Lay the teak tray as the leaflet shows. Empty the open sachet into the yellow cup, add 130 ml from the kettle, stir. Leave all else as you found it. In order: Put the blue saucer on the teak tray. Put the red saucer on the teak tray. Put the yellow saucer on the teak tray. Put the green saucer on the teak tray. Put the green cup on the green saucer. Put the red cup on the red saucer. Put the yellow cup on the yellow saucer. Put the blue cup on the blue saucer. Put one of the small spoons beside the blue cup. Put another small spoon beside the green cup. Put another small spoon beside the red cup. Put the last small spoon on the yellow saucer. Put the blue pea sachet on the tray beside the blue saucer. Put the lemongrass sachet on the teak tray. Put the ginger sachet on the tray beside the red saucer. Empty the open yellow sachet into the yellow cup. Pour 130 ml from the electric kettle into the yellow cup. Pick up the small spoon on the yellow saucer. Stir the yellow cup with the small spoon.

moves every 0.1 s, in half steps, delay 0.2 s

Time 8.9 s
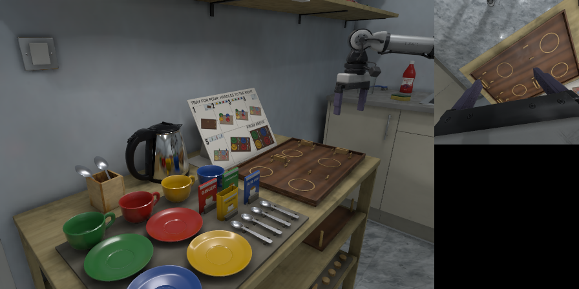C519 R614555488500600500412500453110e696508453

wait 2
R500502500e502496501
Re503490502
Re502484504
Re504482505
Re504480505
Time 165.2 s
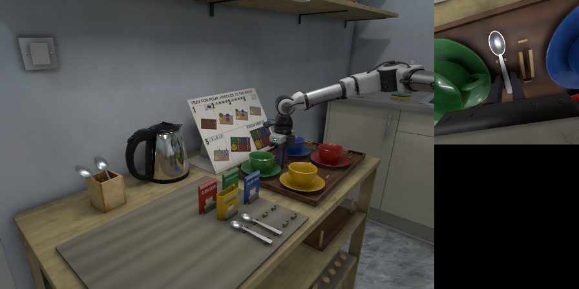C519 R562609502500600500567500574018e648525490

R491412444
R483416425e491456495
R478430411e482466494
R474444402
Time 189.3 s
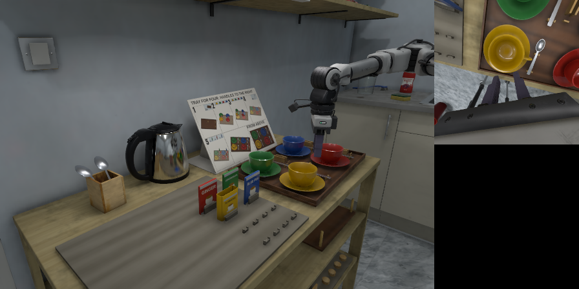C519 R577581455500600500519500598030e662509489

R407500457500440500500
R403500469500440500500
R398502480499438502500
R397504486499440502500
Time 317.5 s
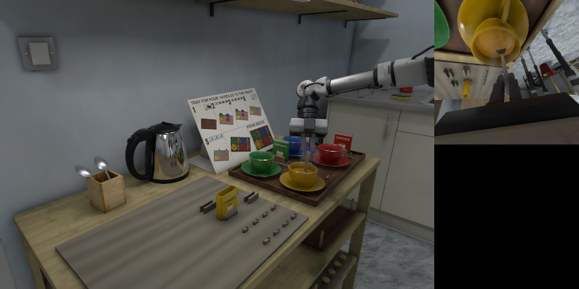C519 R571584452488582444598500480010e639512422

R458500517
R453500486
R474500462
R504500454
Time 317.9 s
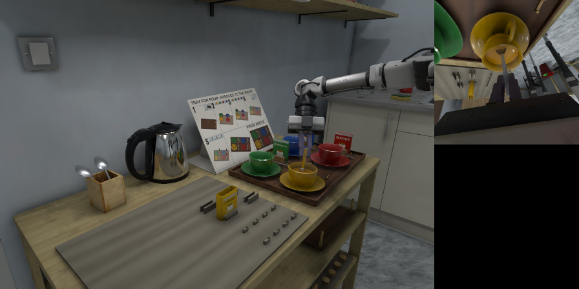C519 R569584459489581443598500480010e633514425

R534500469500502500500
R547498495
R538498527
R514500548
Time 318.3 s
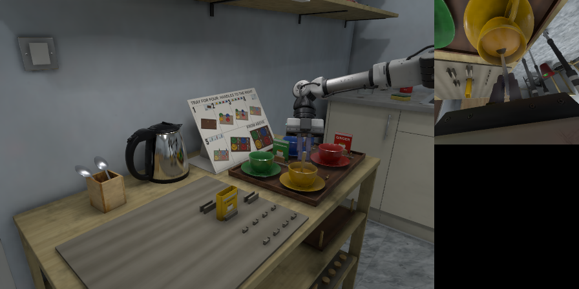C519 R569584451488582444598500480010e637512423

R479502541
R456502520
R455500485
R472500461
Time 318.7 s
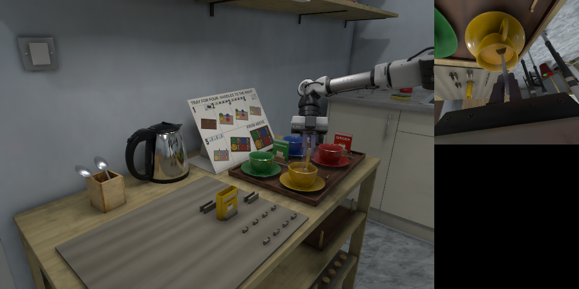C519 R572584458488582443598500479010e635514424

R506500455
R534498466
R546498497
R539500528
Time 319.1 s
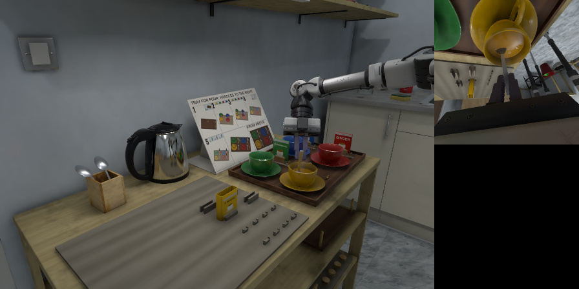C519 R566585453489582444598499479010e635513424

R510500546
R479502543
R458500517
R454500487
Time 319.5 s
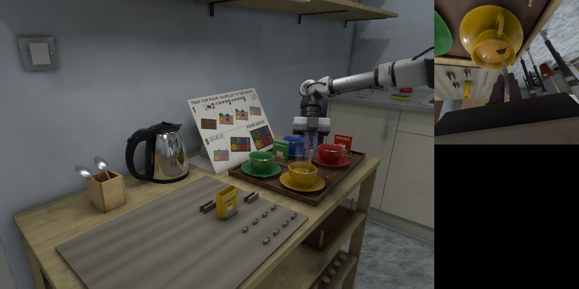C519 R573584456488582444598500479010e637513423

R474500462
R504500454
R534498469
R549498496
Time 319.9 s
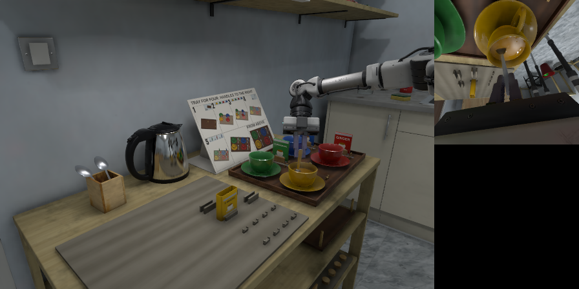C519 R566585455489582444598499479010e633513425

R538500527
R512502547
R477500540
R456500520
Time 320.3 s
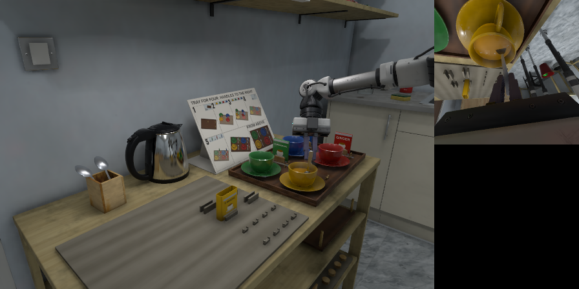C519 R573584454488582444598500479010e639512422

R457500486
R472500461
R506500455
R534498466
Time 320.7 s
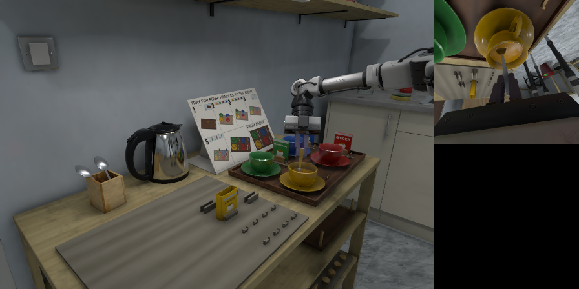C519 R567584458489582443598499479010e632514426

R548500498
R539500528
R510500546
R478500542
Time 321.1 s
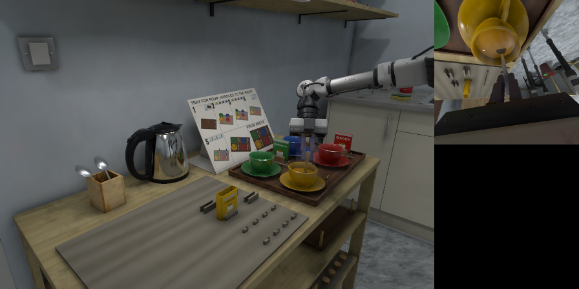C519 R571584452488582444598500479010e639512422

R458500517
R454500487
R476500463
R504500454
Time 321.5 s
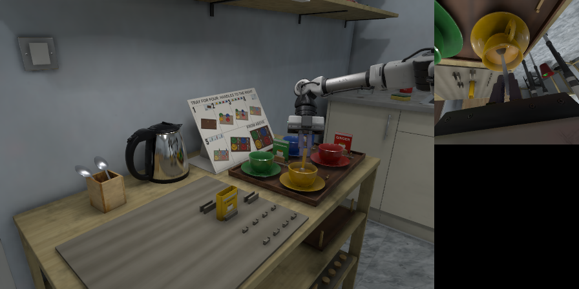C519 R569584459488582443598499479010e633514425

R534500469
R547498495
R538500527
R512500547
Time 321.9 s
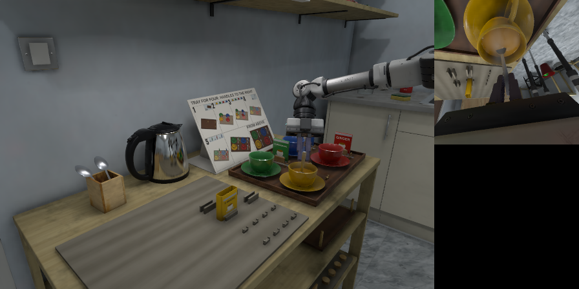C519 R569584452488582444598500479010e637512423

R479502541
R458500524
R464500509
hold
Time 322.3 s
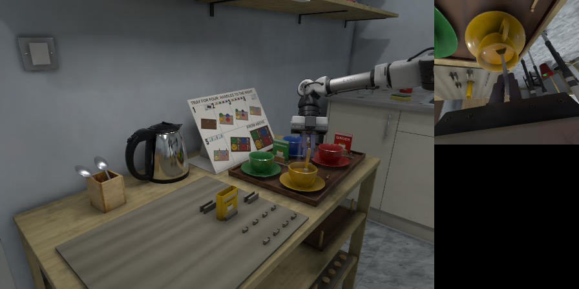C519 R572584458488582443598500479010e635514425

hold
hold
hold
hold
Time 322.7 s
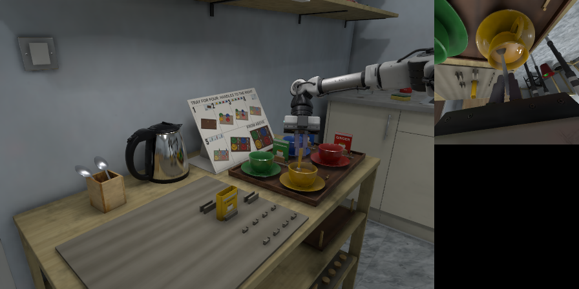C519 R567584460488582444598499479010e631514426

R491500476
R487500455
R505500452
R534498466
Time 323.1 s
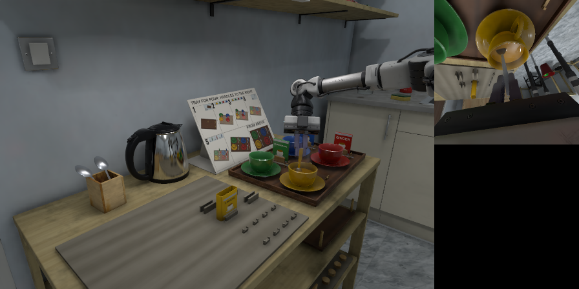C519 R567584458488582444598499479010e632514426

R548500498
R539500528
R510500546
R479500543
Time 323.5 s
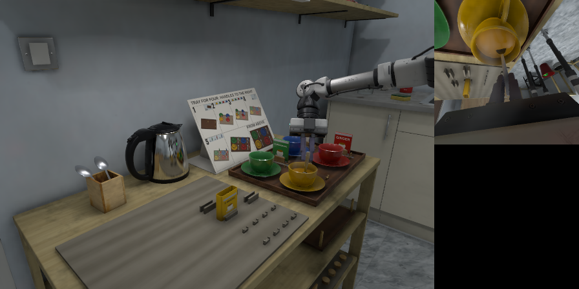C519 R571584452488582444598500479010e639512422

R457500519
R451500488
R474500462
R505500452
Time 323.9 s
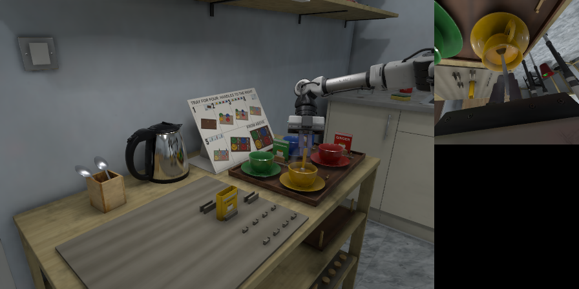C519 R569584459488582443598499479010e633514425

R537500468
R549498496
R537500528
R512500547
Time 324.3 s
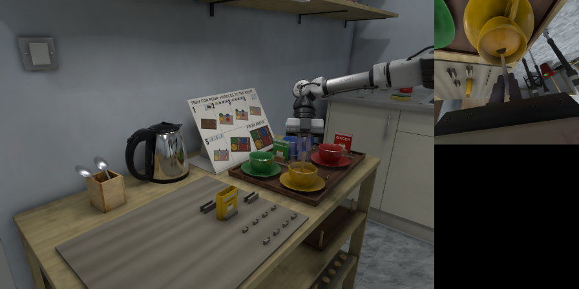C519 R569584451488582444598500479010e638512423

R477500540
R456500520
R455500485
R472500461
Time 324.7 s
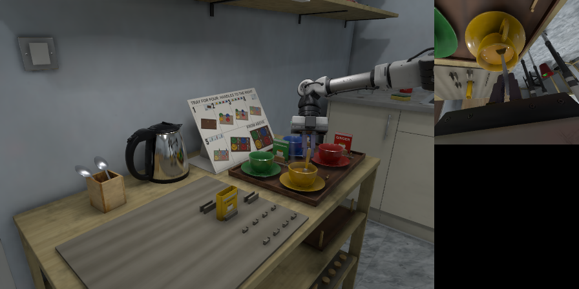C519 R572584458488582443598500479010e635514424

R506500455
R535498467
R548500498
R540500526
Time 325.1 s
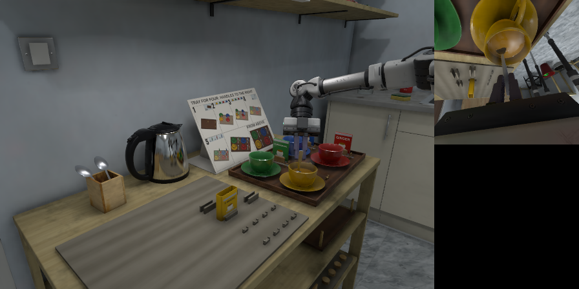C519 R566584453489582444598499479010e635513424

R510500546
R479500543
R457500519
R454502487
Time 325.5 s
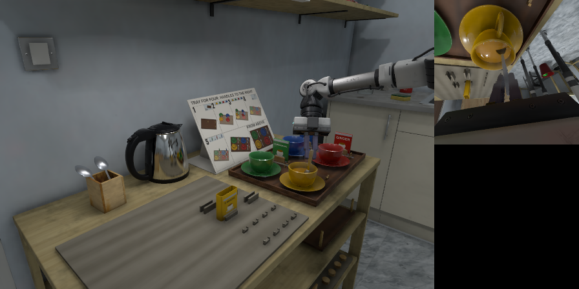C519 R573584456488582444598500479010e638513423

R474500462
R503500451
R534498469
R549498496
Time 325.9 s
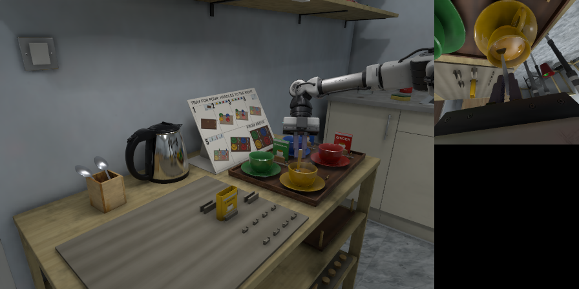C519 R566585455489582444598499479010e633514425

R537500528
R512502547
R477502540
R456500520
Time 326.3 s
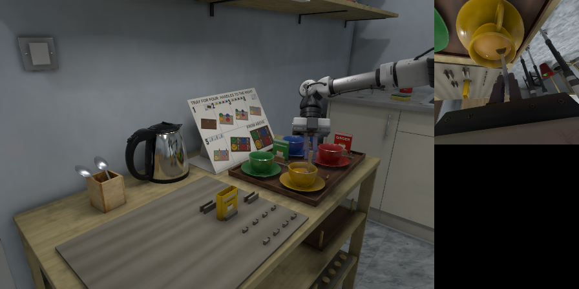C519 R573584454488582444598500479010e639513422

R455498485
R474500462
R506500455
R535498467
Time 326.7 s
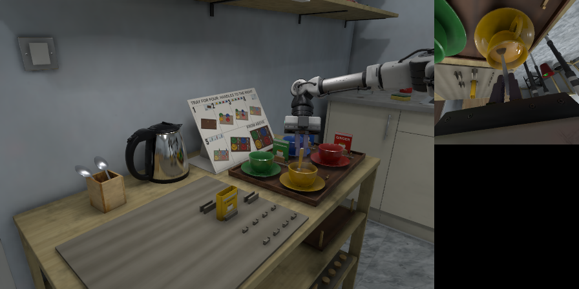C519 R567584458489582443598499479010e632514426

R546498497
R540500526
R510502546
R479502543
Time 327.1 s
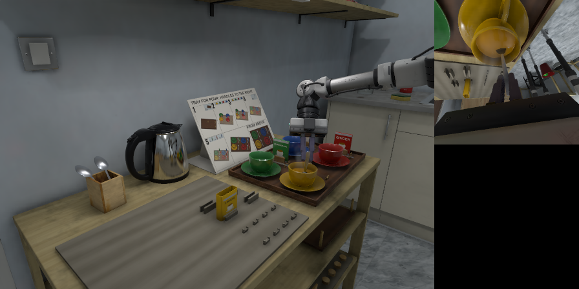C519 R571584452488582444598500479010e639512422

R457500519
R454500487
R474500462
R503498451
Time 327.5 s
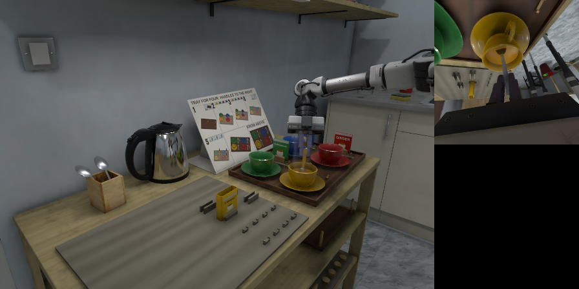C519 R569584459488582443598499479010e633515425

R534498469
R549498496
R537500528
R512502547
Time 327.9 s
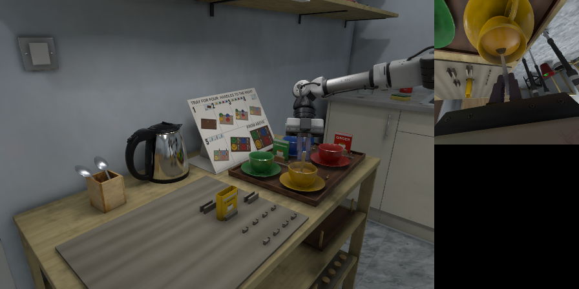C519 R569584451488582444598500479010e638513423

R479502541
R456500520
R455500485
R472500461
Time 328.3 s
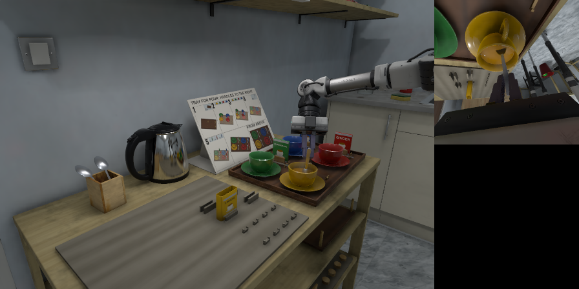C519 R572584458488582443598500479010e635514425

R506500455e533482482
R535498467
R548500498
R539498528
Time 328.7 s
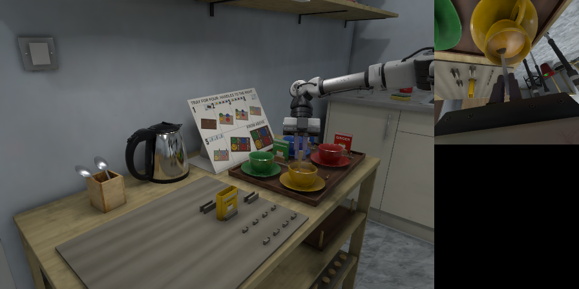C519 R566584453489582444598500479010e635513424

R510500546
R479502543
R458502517
R454500487
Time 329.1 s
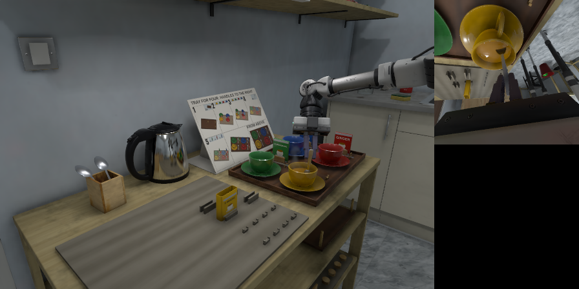C519 R573584456488582444598500479010e637513423

R475500460
R502500453
R534500469
R549498496
